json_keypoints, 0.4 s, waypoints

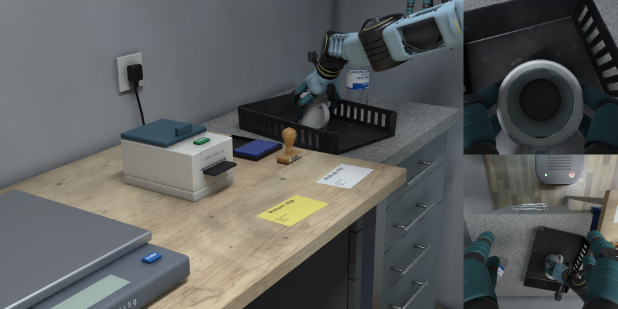R 368 -171 300, 0 0 -100, 0 100 0, 112, tips 19 -66 131, 19 66 131, -19 66 131, -19 -66 131. L 643 -111 36, 48 -29 -83, -53 -85 0, 62, tips 19 38 131, 19 -40 131, -19 -43 131, -19 42 131. Camera -239 1439 521, 56 -76 -32, -81 -59 -3
{"right": {"points": [368.7, -171.5, 420.4, 368.6, -237.3, 300.3, 368.4, -105.6, 300.4], "thumb": [18.6, -65.9, 131.2], "index": [18.6, 65.7, 131.2], "middle": [-18.6, 65.7, 131.2], "ring": [-18.6, -65.7, 131.2]}, "left": {"points": [586.1, -76.0, 135.2, 621.7, -146.0, 35.7, 664.6, -76.5, 35.8], "thumb": [18.9, 38.3, 130.5], "index": [18.6, -39.6, 130.8], "middle": [-18.6, -42.9, 130.9], "ring": [-18.6, 42.0, 131.0]}}

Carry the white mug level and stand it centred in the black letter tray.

{"right": {"points": [368.4, -171.6, 420.4, 368.3, -237.6, 300.5, 368.2, -105.9, 300.4]}, "left": {"points": [586.3, -76.4, 142.1, 625.0, -141.2, 42.6, 661.6, -81.9, 42.6], "thumb": [18.9, 39.4, 130.5], "index": [18.6, -40.7, 130.8], "middle": [-18.6, -44.0, 130.9], "ring": [-18.6, 43.1, 131.0]}}
